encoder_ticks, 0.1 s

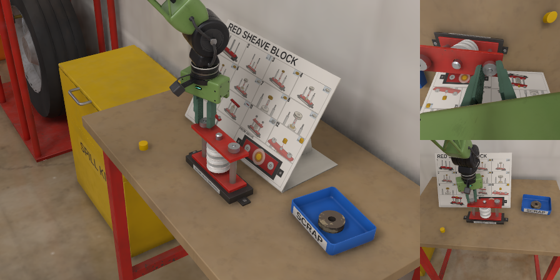R joints 0 44 96 0 40 147, 903 -6 122, 0 0 -100, -54 84 0, 25. Torso joints 687. Base. Camera 520 -1070 857, 29 77 -57, 94 -34 1
2052,2545,3140,2046,2507,3718,25,687,0,0,2048

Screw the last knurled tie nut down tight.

2052,2544,3141,2046,2507,3918,0,687,0,0,2048
